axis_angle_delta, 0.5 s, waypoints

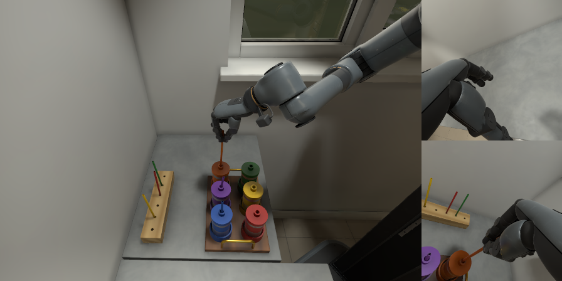R 411 -456 276, 4 -6 -100, 57 -82 7, 0, tips 17 41 124, 24 51 124, 6 53 125, -13 40 64. L 430 85 303, 0 0 -100, -100 0 0, 96, tips 17 13 122, 29 -106 123, 6 -107 125, -18 -107 121. Base. Camera 661 -81 686, -35 -64 -69, -87 49 -1

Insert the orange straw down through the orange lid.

right position: 0.0 -0.1 -4.9; thumb: 0.0 0.3 -0.1; index: 0.0 -0.1 0.0; middle: 0.0 -0.1 0.0; ring: 0.0 0.0 0.0
left position: 0.0 0.0 0.0
base: 0.0 0.0 0.0
